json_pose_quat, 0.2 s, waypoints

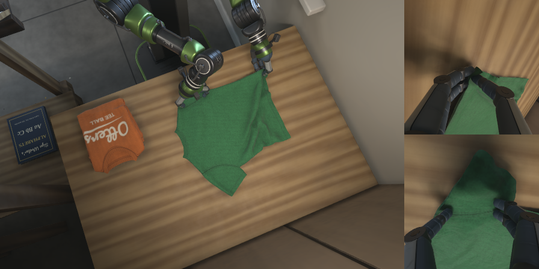R 440 -87 17, 0 1 -100, -13 99 1, 74, tips 0 -44 145, 12 47 146, -12 47 146. L 467 204 34, 39 8 -92, 91 12 40, 0, tips 0 6 146, 12 -3 148, -12 -4 147. Base. Camera 754 -197 973, -18 8 -98, 44 90 0
{"right": {"position": [0.440, -0.087, 0.017], "rotation": [0.002, -0.063, 0.998, 0.003], "gripper": 0.074, "thumb": [0.000, -0.044, 0.145], "index": [0.012, 0.047, 0.146], "middle": [-0.012, 0.047, 0.146]}, "left": {"position": [0.467, 0.204, 0.034], "rotation": [0.124, 0.645, 0.736, 0.164], "gripper": 0.000, "thumb": [0.000, 0.006, 0.146], "index": [0.012, -0.003, 0.148], "middle": [-0.012, -0.004, 0.147]}, "base": [0.000, 0.000, 0.000]}

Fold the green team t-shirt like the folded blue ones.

{"right": {"position": [0.439, -0.092, 0.016], "rotation": [0.002, -0.063, 0.998, 0.001], "gripper": 0.081, "thumb": [0.000, -0.047, 0.146], "index": [0.012, 0.050, 0.146], "middle": [-0.012, 0.050, 0.146]}, "left": {"thumb": [0.000, -0.018, 0.131], "index": [0.012, 0.018, 0.136], "middle": [-0.012, 0.015, 0.137]}}
